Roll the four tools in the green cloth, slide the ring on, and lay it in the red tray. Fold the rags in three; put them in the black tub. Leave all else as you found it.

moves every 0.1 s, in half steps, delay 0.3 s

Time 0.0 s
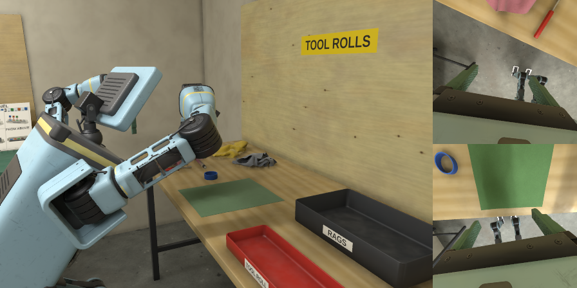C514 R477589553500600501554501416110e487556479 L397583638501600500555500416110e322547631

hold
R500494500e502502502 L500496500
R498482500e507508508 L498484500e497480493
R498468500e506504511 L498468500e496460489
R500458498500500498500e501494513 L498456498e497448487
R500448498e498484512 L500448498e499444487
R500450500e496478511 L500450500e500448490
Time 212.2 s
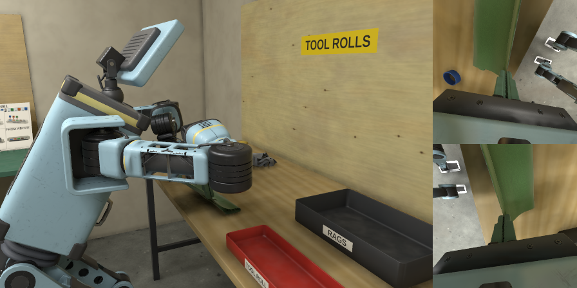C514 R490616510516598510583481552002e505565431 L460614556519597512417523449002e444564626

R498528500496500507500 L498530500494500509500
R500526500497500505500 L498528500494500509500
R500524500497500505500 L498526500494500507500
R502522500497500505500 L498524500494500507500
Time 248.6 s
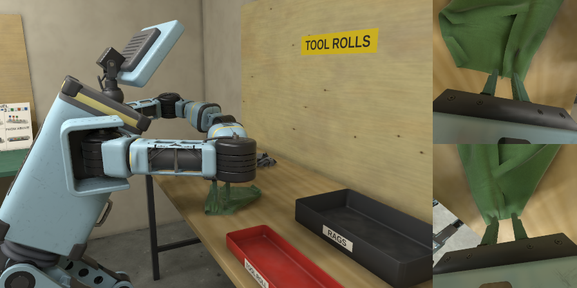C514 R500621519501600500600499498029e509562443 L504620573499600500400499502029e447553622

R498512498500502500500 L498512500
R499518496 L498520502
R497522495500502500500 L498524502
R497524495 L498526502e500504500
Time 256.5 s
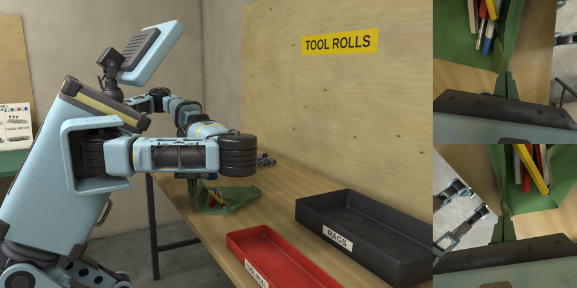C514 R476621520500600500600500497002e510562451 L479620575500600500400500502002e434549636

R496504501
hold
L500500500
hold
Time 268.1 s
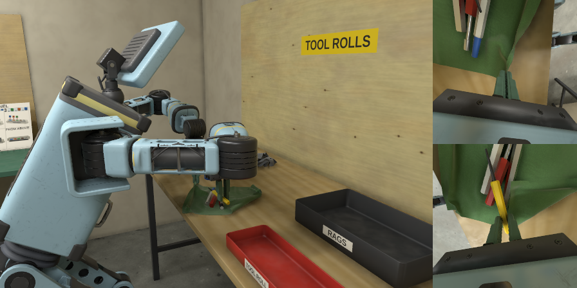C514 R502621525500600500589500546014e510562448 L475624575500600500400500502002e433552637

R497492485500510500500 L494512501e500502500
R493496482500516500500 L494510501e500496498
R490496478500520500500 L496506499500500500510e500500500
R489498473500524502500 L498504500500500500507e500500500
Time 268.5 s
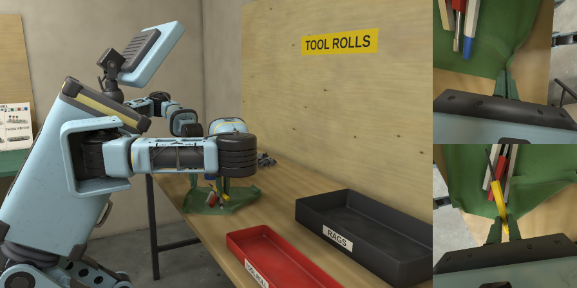C514 R501618522500600500591500540014e509560445 L473628575499600500400499502002e433553637

R486498470500526502500 L498504500500500500504e500502500
R486494470500526500500
R486498470500528500500 L500498500500500500508
R485498472500528502500 L502488500
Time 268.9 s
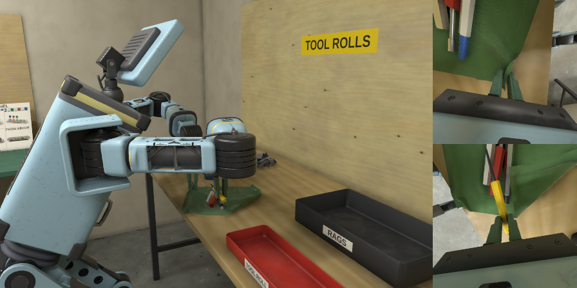C514 R499617517500600500597500524014e508559440 L472630575500600500400500502012e433553637

R485498472500524502500 L502476498500500500506
R488498477500522500500 L503468496
R490500480500518500500 L506466493500500500510
R493500486498514500500 L515470487
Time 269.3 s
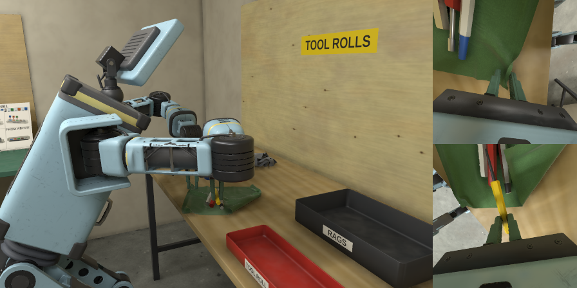C514 R496617511500600500600500506014e506559434 L473628575500600500400500502025e433552637

R496500491500508500500 L523476478500502500509
R497500495500504500500 L533480470
L541482461500504500510
L543488458500504500500e538492455
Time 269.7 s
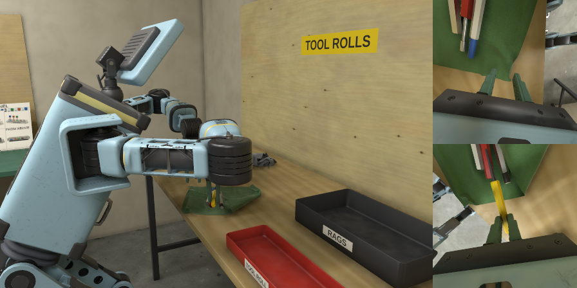C514 R494616508500600499600500494014e505559431 L475621573500600500400500502043e435549635

L541494458500504500505
L537498461
L532504464500502498505
L532510464
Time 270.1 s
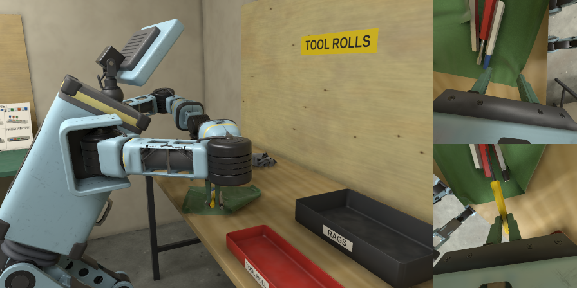C514 R494617507500600500600500493014e505560431 L483618564499600500400499505060e443548626

L530514463500502500504
L527514467
L525514470500500500505
L519512477
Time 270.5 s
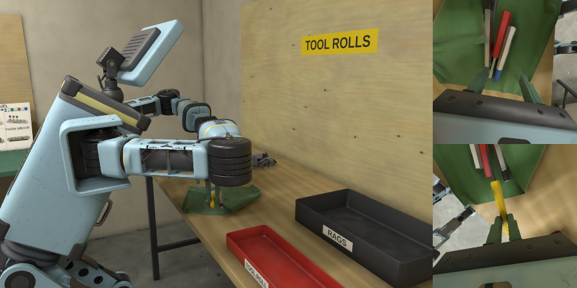C514 R494616507500600500600500493014e505560431 L490619556500600500400500506069e449550617

L511508486e507498485
L506504493
L502500498
hold
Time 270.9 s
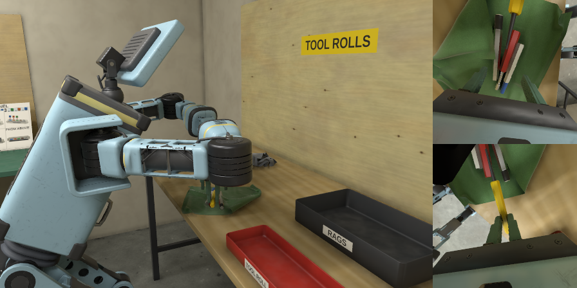C514 R494616507500600500600500493014e505560431 L495622550499600500400499506074e452552612

hold
L500504500
L498510498
L498516498
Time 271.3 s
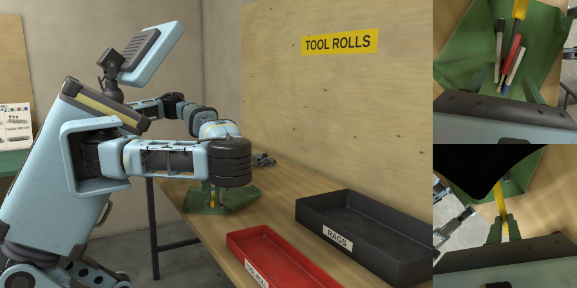C514 R494616507500600500600500493014e505560431 L496622550499600500400499506074e452552611

L500520498
L500524498
L498524498
L498518498
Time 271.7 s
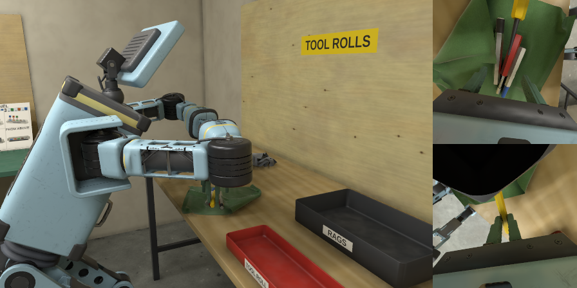C514 R494616507500600500600500493014e505560431 L495624550499600500400499506074e453554611

L500512498
L500508500
hold
L500500500
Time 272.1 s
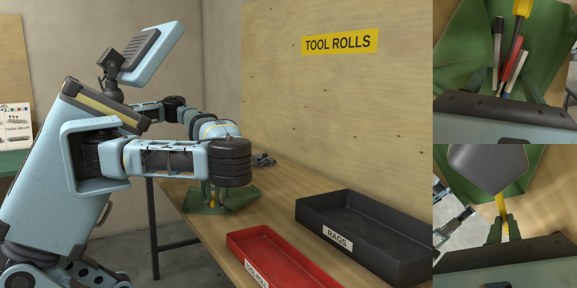C514 R494616507500600500600500493014e505560431 L495629549499600500400499506074e453556610

L500498500500500500497
L500500500
L500500500500502500497
hold
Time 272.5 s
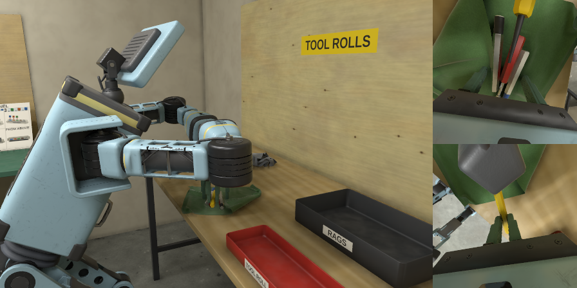C514 R494616507500600500600500493014e505560431 L495629549499600500400499506071e453557610

L500500500500500500497
hold
L500500500500498500497
hold
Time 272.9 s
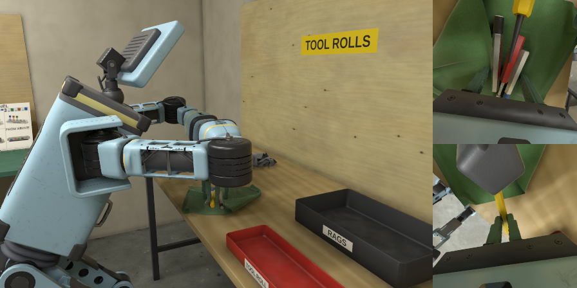C514 R494616507500600500600500493014e505560431 L495629549500600500400499507065e453557610

L500500500500500500497
hold
L500500498500498500497
hold
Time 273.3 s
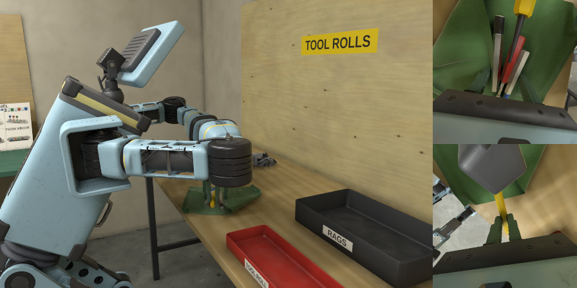C514 R494616507500600500600500493014e505560431 L495630549500600500400499506059e453557610

L502500500500498500497
hold
hold
hold
